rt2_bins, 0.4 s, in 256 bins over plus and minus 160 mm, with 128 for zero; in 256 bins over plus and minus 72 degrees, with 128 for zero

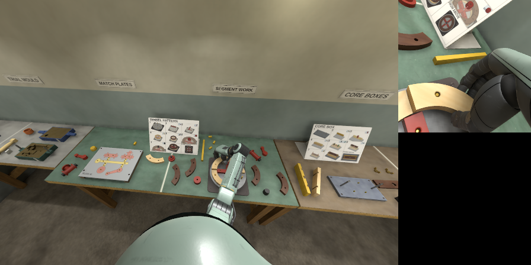R 624 -240 71, 0 1 -100, 91 41 0, 30, tips 20 31 148, 30 80 149, 8 80 149, -14 52 67. Base. Head -9 45. Camera 110 -12 896, 70 -11 -71, -15 -99 0

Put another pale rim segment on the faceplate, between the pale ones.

0 128 128 110 128 127 128 221 128 128 128 128 128 128 128 128 128 128 128 128 128 128 128 128 128
